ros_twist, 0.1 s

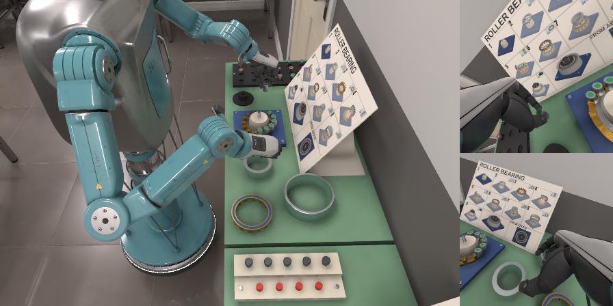R 419 -225 976, 0 42 -91, 100 0 0, 42, tips 15 7 124, 15 86 125, 7 44 74. L 461 131 941, 0 0 -100, -96 -27 0, 4, tips 15 -33 124, 16 -59 125, 6 -44 64. Base. Camera 357 -808 1637, -3 67 -75, 100 0 -4

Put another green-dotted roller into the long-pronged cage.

right_twist: {linear: {x: 0.000, y: 0.000, z: 0.000}, angular: {x: 0.00, y: 0.00, z: 0.00}}
right_gripper: {position: 0.042}
right_thumb: {thumb_x: 0.000, thumb_y: 0.000, thumb_z: 0.000}
right_index: {index_x: 0.000, index_y: 0.000, index_z: 0.000}
right_middle: {middle_x: 0.000, middle_y: 0.000, middle_z: 0.000}
left_twist: {linear: {x: -0.018, y: -0.227, z: 0.001}, angular: {x: 0.01, y: -0.01, z: -0.13}}
left_gripper: {position: 0.000}
left_thumb: {thumb_x: 0.000, thumb_y: 0.000, thumb_z: 0.000}
left_index: {index_x: 0.000, index_y: 0.000, index_z: 0.000}
left_middle: {middle_x: 0.000, middle_y: 0.000, middle_z: 0.000}
cmd_vel: {linear: {x: 0.000, y: 0.000}, angular: {z: 0.00}}
